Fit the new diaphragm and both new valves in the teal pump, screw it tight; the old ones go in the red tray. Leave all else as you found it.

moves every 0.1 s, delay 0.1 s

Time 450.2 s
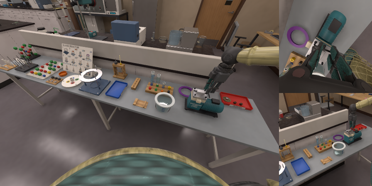C545 R623616372500600500500500400024e671518269 E500546

R499500500500447500500
R499500499500447500500e507516499
R499499499500453500500
R499499500500460500500
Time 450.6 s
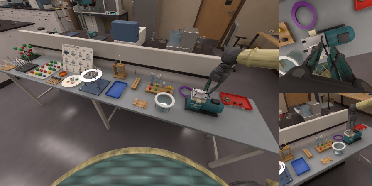C545 R623616371500600500577500436024e676526268 E500546

R499499500500470500500e503508500
R499500500500481500500
R500500500500491500500
hold
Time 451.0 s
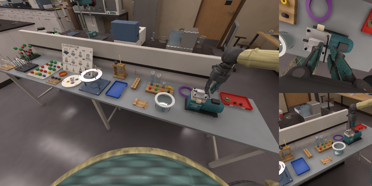C545 R623616372500600500595500468024e677528268 E500546

hold
R499503500500495500500
R500506499500490500500
R501508499500493500500
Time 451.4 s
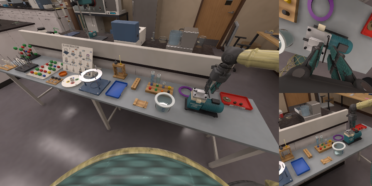C545 R623617372500600500596500473024e677529268 E500546

R501507499
R500505500
R499503500500500500476
hold
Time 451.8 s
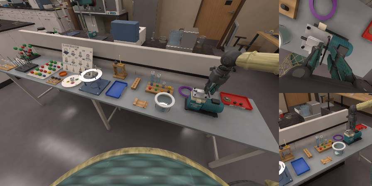C545 R624620371500600500598500479024e677530269 E500546

hold
hold
R499499500499503500500
R493499504496523501500e493491511
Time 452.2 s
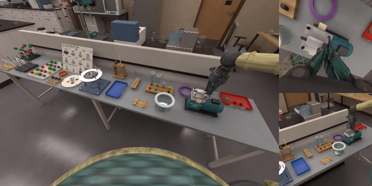C545 R624620371500600500598500479004e677530268 E500546

R487498508494544503500e487484520
R485499512496553502500e485481519
R487500513499554500500e486481514
R491501514501553500500e487483511
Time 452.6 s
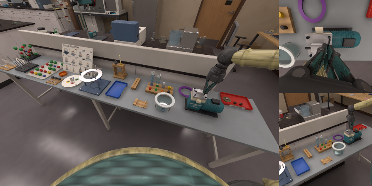C545 R620620374495600494574499432004e672524275 E500546

R494501516501553500500e487481510
R497501517500554500500e485480511
R500501518500556499500e482478512
R504501517501556499500e481477511
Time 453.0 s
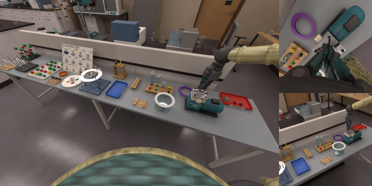C545 R616620381492600499503499400004e666516281 E500546

R508501516501556499500e479475511
R511501513500556499500e477474511
R514501511500556499500e475473511
R516501507500556499500e473472510
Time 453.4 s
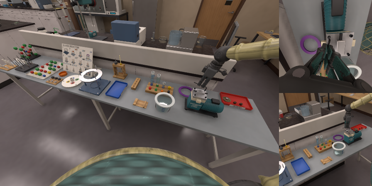C545 R619620389494600505428499431004e658506285 E500546

R518501504500556499500e470472511
R518501500499556499500e467471511
R518501496499555498500e465472512
R517501492499555498500
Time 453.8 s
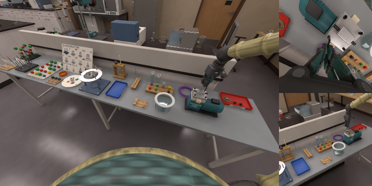C545 R626620391499600508400498507004e646495289 E500546

R515501489499555499500
R513501486499556500500e460475513
R510501483499556500500e460478513
R506500481498556499500e457480514
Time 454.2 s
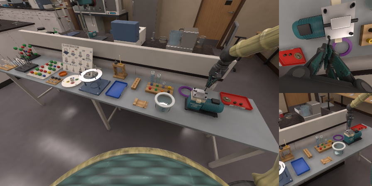C545 R633620388505600505438499579004e630484294 E500546

R502500480498555499500
R498500480499555499500
R494500481499555499500e454487517
R491500483499555500500
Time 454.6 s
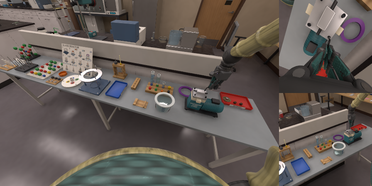C545 R635620380506600500517499599004e612475299 E500546

R488500485499556500500
R485500488499555500500e455496517
R483500491499555500500e457498517
R482500495499555500500e458501517
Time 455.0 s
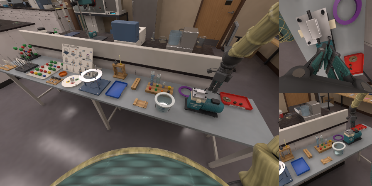C545 R631620374504600495584499554004e593472306 E500546

R482500498499554500500
R485500500500542500500e462505516
R491500501500526500518e469506514
R496500501500512501500e481505509
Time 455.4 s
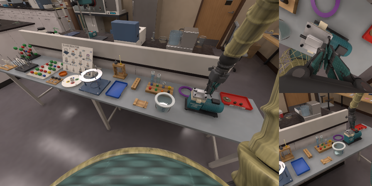C545 R624620372499600493598499481004e575473313 E500546

R498500500500504501500
hold
hold
R500496500
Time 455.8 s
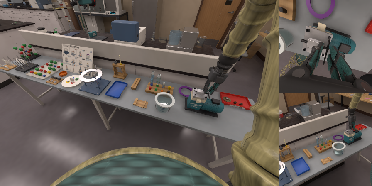C545 R623620372498600493595500470024e570474315 E500546

R500491500500499500500e490498499
R501490498503490499500e491494494
R501493497507479498500e507487483
R501496497506465499500e527485477
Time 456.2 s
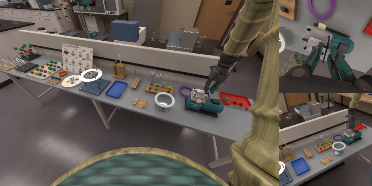C545 R623618372499600495597500476024e567473314 E500546

R501498498502452500500
R500500500500446501500
R499500501500445501500
R500499500500445500500e544498479
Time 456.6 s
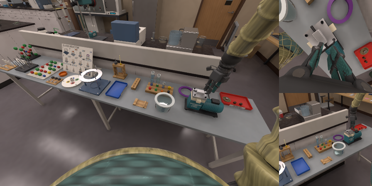C545 R623617371500600500592500540024e581468305 E500546

R500499499500445500500
R500500500500445500500
R500500501500445500500e545505480
R499500500500445500500
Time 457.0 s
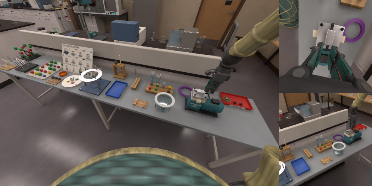C545 R624617372500600500532500595024e599468296 E500546

R499499499500445501500
R499499499500446500500e545514481
R500500500500446500500
R500500500500445500500
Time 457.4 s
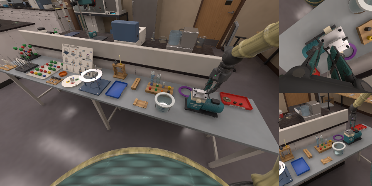C545 R623617371500600500452500588024e619472288 E500546

R500500500500445500500e543522483
R499500500499445500500
R499500500499445500500e541527485
R499500500500445500500
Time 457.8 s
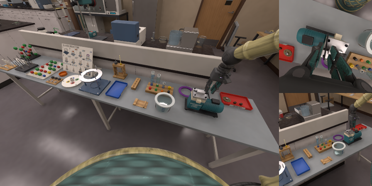C545 R623617372500600500403500524024e638482281 E500546

R500500500500445500500e536529486
R500500500500446500500
R499500500500445500500e530530489
R499500500500445500500
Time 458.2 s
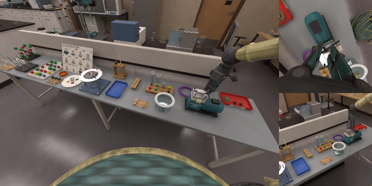C545 R624617372500600500417500445024e653494275 E500546

R499500499500445500500e525528492
R499499500500445500500
R499500500500445500500e519527495
R499500500499446500500
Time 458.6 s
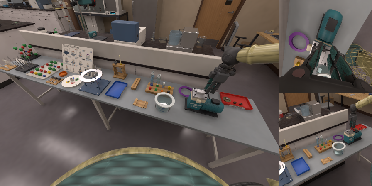C545 R624617371500600500485500401024e664506271 E500546

R499500499499447500500e515524496
R499499500500447500500
R499500500500447501500
R499499500500452501500e514525496
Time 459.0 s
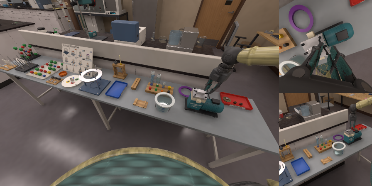C545 R624616371500600500561500421024e670516269 E500546

R499500500500461500500e513524497
R500500499500471500500
R499500500500481500500
R498499500500490500500
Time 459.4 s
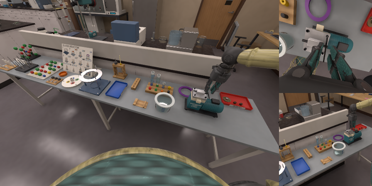C545 R623617371500600500596500472024e675525268 E500546

hold
hold
R500501500
R499504500500499500500
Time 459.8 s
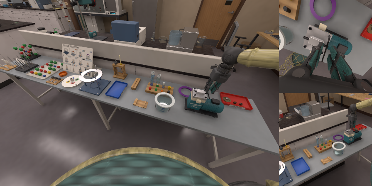C545 R623617371500600500597500477024e675525268 E500546

R498506500500497499500
R500508500
R502507499
R502505499
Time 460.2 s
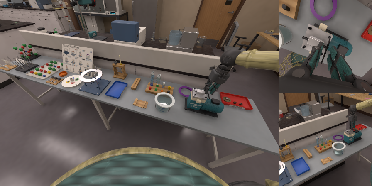C545 R624619372500600500598500480024e675525269 E500546

R500503499501500500476
R499501500
R499500500500500500500
hold
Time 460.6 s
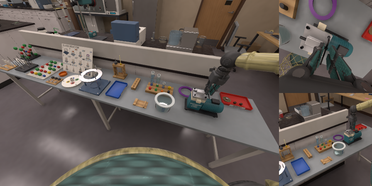C545 R624621371500600500598500480004e675526269 E500546

R498499501499504500500e500502502
R493499504497523502500
R487498509494544503500
R485499512495553502500
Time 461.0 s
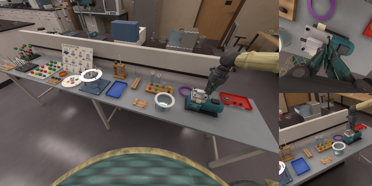C545 R623620372499600498594501466004e674525271 E500546

R487500514499554500500e484480515
R491501515502555500500e486483511
R494501517501556500500e484480511
R498501518501557500500e480477513
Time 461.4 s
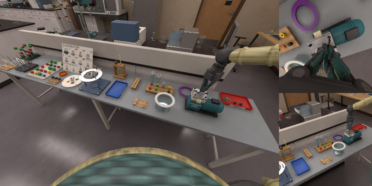C545 R617620378494600497542500409004e667515279 E500546

R501501518501557499500e478474513
R506501517501556499500e476474513
R509501516500556499500e473473514
R513501514500557499500e470472514
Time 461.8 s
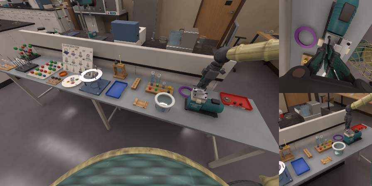C545 R617620385493600503460500408004e658506284 E500546

R515501511500556499500e467471514
R517501507500556499500e465471514
R519501504499556498500e463471515
R519501499499557498500e460472516
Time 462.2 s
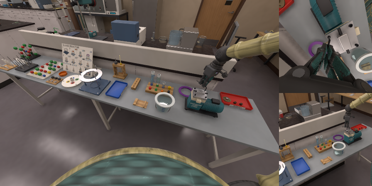C545 R623620391496600508405499468004e646494289 E500546

R519501496499556499500
R517501491499556499500
R516501488499556499500
R512500485499556499500e455480516
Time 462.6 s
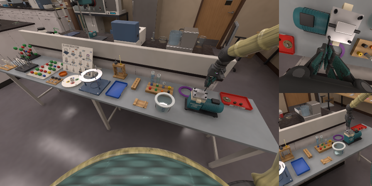C545 R631620390503600507413499550004e629484295 E500546

R510500483499556499500e456484516
R506500482499556500500e454486517
R502500481499556500500e453489517
R498500481499556499500e452491518
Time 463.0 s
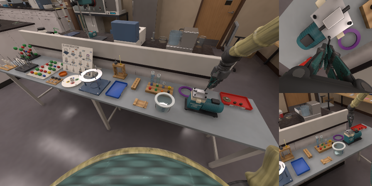C545 R635621384506600503480499598004e611476301 E500546

R494500482498555499500e452494518
R491500484499555500500e453497518
R488500486499555500500e455499518
R485500489499555500500e455502518
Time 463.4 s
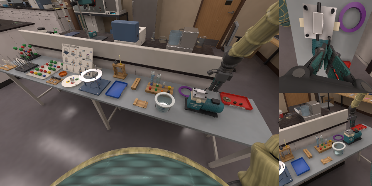C545 R634621376505600497559499580004e592473308 E500546

R483500492499556500500e455504518
R482500496499556500500e456507518
R482500499500556500500
R483500504500555500500
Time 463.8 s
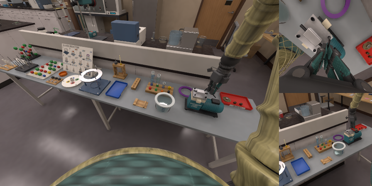C545 R627621372501600493600500509004e572474315 E500546

R484500507500553500500
R489500507500541500500e464516516
R494500505501525500500e472514513
R498499502e484508507
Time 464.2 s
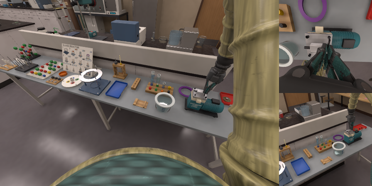C545 R620621374496600494580499439004e554480322 E500546

R501497500500499500500
hold
hold
hold
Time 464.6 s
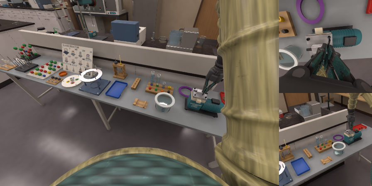C545 R620620374495600494575500434004e551482324 E500546

R501497499500496499500
R503493498500491499500
R505485496500483500500
R507480495500474500500
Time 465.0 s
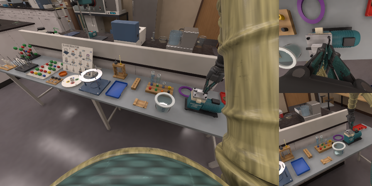C545 R620619374496600494579499439004e551481323 E500546

R512485494500461500500
R515495495500449500500
R517500497499444500500e545485481
R517500500499444500500
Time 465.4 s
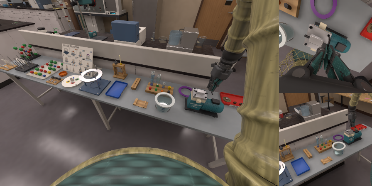C545 R625613372500600493600500491004e561474316 E500546

R515499503500444500500
R513500506500444500500
R510500509500443500500e547496480
R507500510500443500500
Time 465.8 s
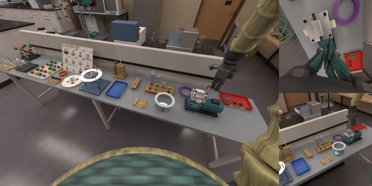C545 R632614373505600495573500569004e580470308 E500546

R504499511500444500500
R499499511500444500500
R494500512500444500500e547505479
R492500511500443500500
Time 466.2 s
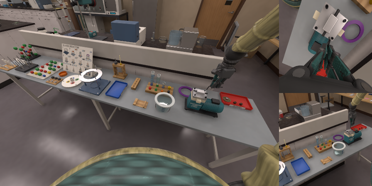C545 R634613378507600500496500600004e599470299 E500546

R489500509500444500500
R485500506500444501500
R481500503500444500500e547517480
R480499501500443500500
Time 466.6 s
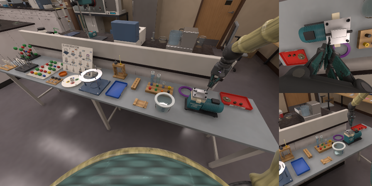C545 R629614382505600505422500563004e619474291 E500546

R479500497500443500500
R478500494500444500500e544525482
R478500490499444500500
R481500487499444501500
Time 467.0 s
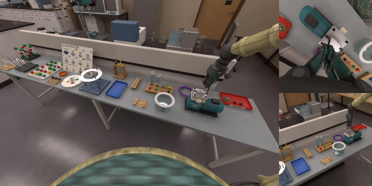C545 R620613381500600507402501482004e638483282 E500546

R483500484500443501500e539531483
R486500481500443500500e537532483
R489500480500444500500e533532484
R492500479499444500500e530531485
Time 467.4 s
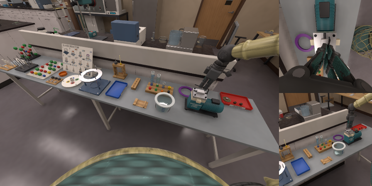C545 R613613374494600504449501414004e654495275 E500546

R497500480499443500500e527531486
R501501481499443500500e525530487
R506505483499445500500e522530489
R508509485500446500500e519529491
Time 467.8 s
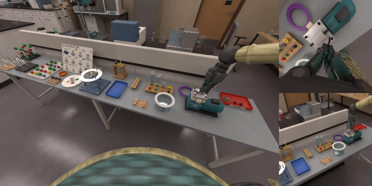C545 R612614365494600498540500408004e669512267 E500546

R511510487500445500500e517527492
R513507489500446499500e515525492
R513504493499453499500e511520494
R511502496499461500500
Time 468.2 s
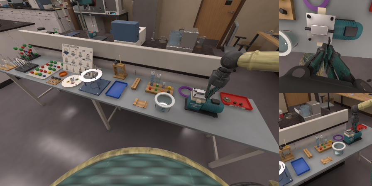C545 R617617360497600495590500457004e674521264 E500546

R508500499500472500500
R505499500500483500500
R502499500500492499500
hold
